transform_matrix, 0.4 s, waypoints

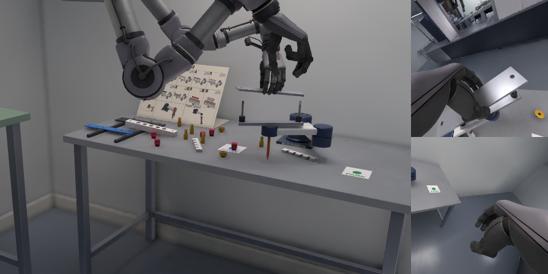R 480 -320 408, 1 1 -100, 100 -1 1, 32, tips 15 23 124, 23 71 125, 5 71 125, -11 40 66, -27 37 59. L 540 201 269, -11 0 -99, -8 100 1, 44, tips 15 -17 124, 23 -77 126, 5 -77 125, -13 -77 122, -33 -71 109. Base. Camera 198 -1416 564, 8 96 -28, 100 -8 3
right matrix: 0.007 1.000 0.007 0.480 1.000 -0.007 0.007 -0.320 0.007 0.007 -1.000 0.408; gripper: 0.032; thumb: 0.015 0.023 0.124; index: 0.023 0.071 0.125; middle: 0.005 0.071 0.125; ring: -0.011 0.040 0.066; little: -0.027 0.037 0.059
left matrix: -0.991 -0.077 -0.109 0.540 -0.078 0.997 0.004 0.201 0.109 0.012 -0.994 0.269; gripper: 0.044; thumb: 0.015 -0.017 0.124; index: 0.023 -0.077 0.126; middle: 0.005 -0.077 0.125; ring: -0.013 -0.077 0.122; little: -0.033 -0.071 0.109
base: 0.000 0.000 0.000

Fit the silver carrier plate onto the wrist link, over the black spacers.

right matrix: 0.007 1.000 0.005 0.480 1.000 -0.007 0.004 -0.321 0.004 0.005 -1.000 0.408; index: 0.023 0.070 0.125; ring: -0.012 0.040 0.065; little: -0.027 0.038 0.059
left matrix: -0.990 -0.093 -0.110 0.540 -0.094 0.996 0.002 0.201 0.109 0.012 -0.994 0.269; gripper: 0.029; thumb: 0.018 -0.047 0.116; index: 0.022 -0.060 0.122; middle: 0.005 -0.068 0.124; ring: -0.013 -0.074 0.122
base: 0.001 0.000 -0.033
